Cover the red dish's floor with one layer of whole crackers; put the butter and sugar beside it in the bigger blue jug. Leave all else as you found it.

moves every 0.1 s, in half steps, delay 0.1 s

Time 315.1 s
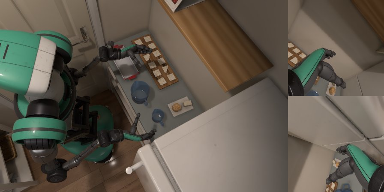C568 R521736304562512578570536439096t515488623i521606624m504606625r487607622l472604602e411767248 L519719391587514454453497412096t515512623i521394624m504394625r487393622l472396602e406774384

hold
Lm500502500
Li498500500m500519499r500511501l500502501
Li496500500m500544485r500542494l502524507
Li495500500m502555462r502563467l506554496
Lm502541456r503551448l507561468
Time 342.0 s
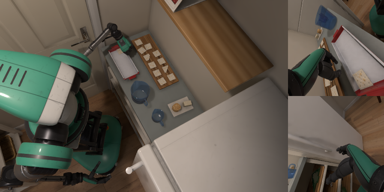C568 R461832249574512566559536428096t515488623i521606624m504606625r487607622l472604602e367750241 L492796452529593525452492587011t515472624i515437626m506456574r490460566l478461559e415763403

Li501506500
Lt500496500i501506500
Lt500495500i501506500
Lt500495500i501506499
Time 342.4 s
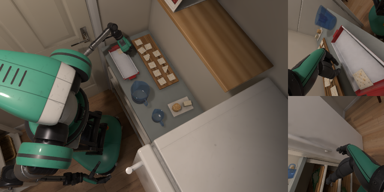C568 R461832249574512566559536428096t515488623i521606624m504606625r487607622l472604602e367750241 L492796451529593524452492587003t515468624i516444626m506456574r490460566l478461559e415762403

Lt500495500i500504499
L501500502500498500500t500501500i499495500
L504500505500492500500t500507500i498487500
L509500510499482498500t500513500i499482500
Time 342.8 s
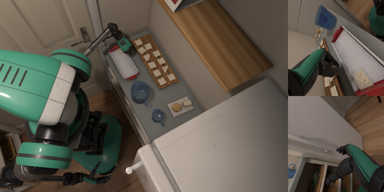C568 R461832249574512566559536428096t515488623i521606624m504606625r487607622l472604602e367750241 L492796452529593525451492587000t515463625i517448625m506456574r490460566l478461559e415762403

L516500518499468498500t500516500i499481500
L521500527499456498500t500518500i500481500
L526500532499448498500t500515500i500485500
L529498533501446498500
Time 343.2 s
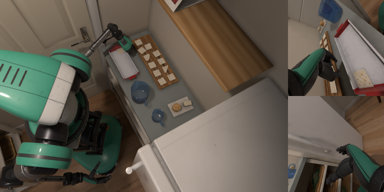C568 R461832249574512566559536428096t515488623i521606624m504606625r487607622l472604602e367750241 L495796456523593530432493573029t515483625i515422626m506456575r490460566l478461559e418765400

L529500533501446498500
L527500534501446496500
L527500534499446496500
L529500533499446498500e536514481
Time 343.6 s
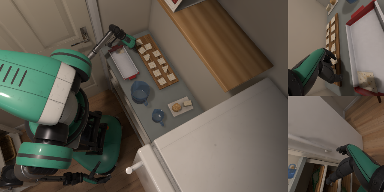C568 R461832249574512566559536428096t515488623i521606624m504606625r487607622l472604602e367750241 L500796463514592536412495547038t515490625i515417625m506456575r490460566l478461559e421766398

L529500535501446498500e542512481
L529500535501444498500
L529500535501444498500
L529500533501446498500
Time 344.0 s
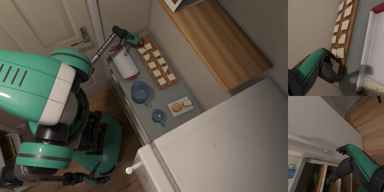C568 R461832249574512566559536428096t515488623i521606624m504606625r487607622l472604602e367750241 L505796471500593538400497506039t515490625i515417625m506456575r490460566l478461559e431769394

L529500533501446498500
L529500535499446498500
L527504536499448498500
L524510533501454498500
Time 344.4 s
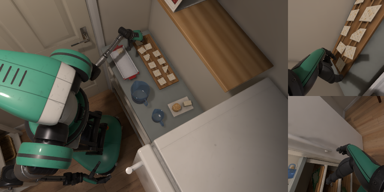C568 R461832249574512566559536428096t515488623i521606624m504606625r487607622l472604602e367750241 L510796478488593535405499470039t515490625i515417625m506456575r490460566l478461559e442768393

L516524520502468499500
L509532508502484499500
L502524501
hold
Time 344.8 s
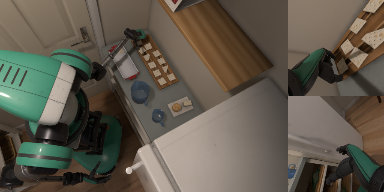C568 R461832249574512566559536428096t515488623i521606624m504606625r487607622l472604602e367750241 L513800481483593532412500452039t515490625i515417625m506456575r490460566l478461559e446767393

hold
L500500500
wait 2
L500502500t500499500
L500514500500498500500t500494500i500505500
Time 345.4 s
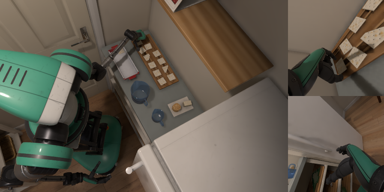C568 R461832249574512566559536428096t515488623i521606624m504606625r487607622l472604602e367750241 L513801481483593533412500452039t515490625i515417625m506456575r490460566l478461559e446768392

L500528500t500495500
L500524500t500496500i500505500
Lt500497500i500505500
Lt500497500i500505500
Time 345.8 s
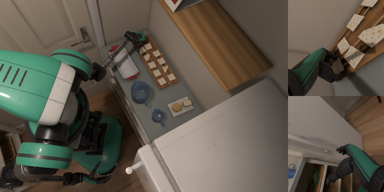C568 R461832249574512566559536428096t515488623i521606624m504606625r487607622l472604602e367750241 L513805481482593533413501451031t515485625i515422626m506456575r490460566l478461559e446768392

Lt500500499i500501500
Lt500498500i500502500m500500498r500500499l500500499
Lm500500497r500499498l500499498
L500496500t500496500i500503500r500500497
L500492500i500504500m500500498r500499498
L500484500r500500498l501500499
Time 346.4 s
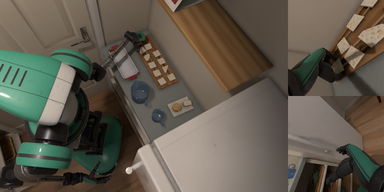C568 R461832249574512566559536428096t515488623i521606624m504606625r487607622l472604602e367750241 L513805481482593532413500451030t515485625i515422626m506456572r490460564l478460558e446768392

L500480500
L500484500
hold
hold
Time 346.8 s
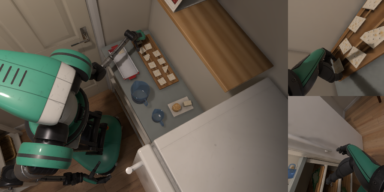C568 R461832249574512566559536428096t515488623i521606624m504606625r487607622l472604602e367750241 L513802481482593533413500451030t515485625i515423626m506456571r490460563l479460557e446768392

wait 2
L499482498500504500500e506498498
L496466495501510502500e498500501
L487466483501524502500
L475482472501538504500
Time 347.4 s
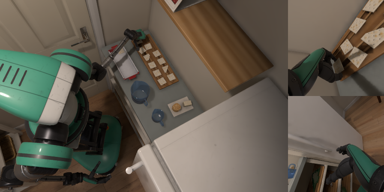C568 R461832249574512566559536428096t515488623i521606624m504606625r487607622l472604602e367749241 L513799481483593533411500454030t515485625i515423626m506456571r490460563l479460557e446768392

L466492464499548502500
L463496461499552502500
L463498461499554502500
L463500461501556504500
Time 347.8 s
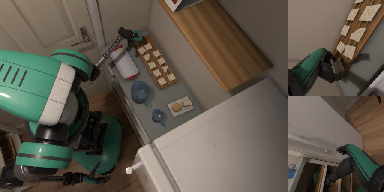C568 R461832249574512566559536428096t515488623i521606624m504606625r487607622l472604602e367750241 L508796475491592538402498482030t515485625i515423626m506456571r490460563l479460557e435769392

L464500463501556504500
L464500463499554502500
L464498463499554502500e459492510
L464498463499554502500
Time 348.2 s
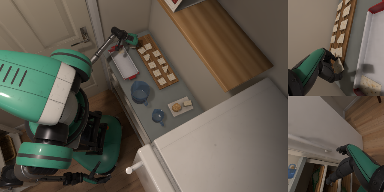C568 R461832249574512566559536428096t515488623i521606624m504606625r487607622l472604602e367750241 L500796466505592539403495524030t515485625i515423626m506456571r490460563l479460557e421768394

L466498462499554504500
L464498463499554504500
L464498463499556504500
L464500463499556502500
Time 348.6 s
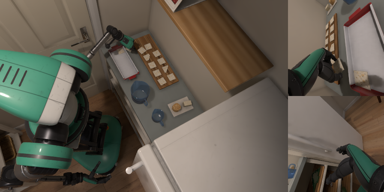C568 R461832249574512566559536428096t515488623i521606624m504606625r487607622l472604602e367750241 L494796458517592536418493557030t515485625i515423626m506456571r490460563l479460557e414766397

L465500465499554502500
L467502466499552504500
L473522472501542504500
L482544480499528502500
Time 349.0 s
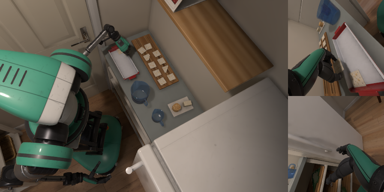C568 R461832249574512566559536428096t515488623i521606624m504606625r487607622l472604602e367750241 L487796451526592528445491583030t515485625i515423626m506456571r490460563l479460557e409763400

L491554490498514501500
L497546497
L500528500
hold
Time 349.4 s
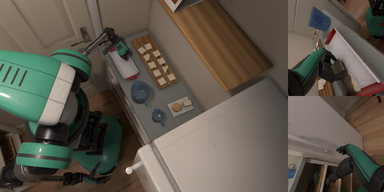C568 R461832249574512566559536428096t515488623i521606624m504606625r487607622l472604602e367750241 L486805449529592525453491588030t515485625i515423626m506456571r490460563l479460557e409763399

L500500500
hold
hold
L500502500t500498500i501502500
L498506501500502500500t499500500i500501500
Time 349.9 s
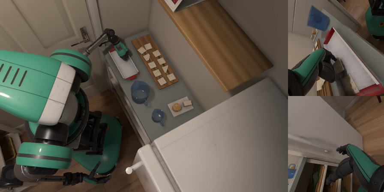C568 R461832249574512566559536428096t515488623i521606624m504606625r487607622l472604602e367750241 L486806449529592525452491588030t515485625i515423626m506456571r490460563l479460557e409763399

Lt500501500i500499500
L498502501502500501500t500502500i499498500
L501496502512500507500t501502500i500497500
L499492504522500512500t500503500i500497500
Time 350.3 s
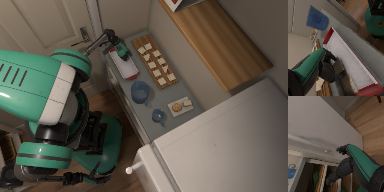C568 R461832249574512566559536428096t515488623i521606624m504606625r487607622l472604602e367750241 L485807449527592528453487587033t515486625i514420626m506456571r490460563l479460557e408763399

L495492512520500511500t500504500i500494500m500500501r500500501l500500501e494498500
L491494519512500507500t500503500i500496500m500500502r500500502l500500502
L489498520i500498500m500500503
L492498515r500500502
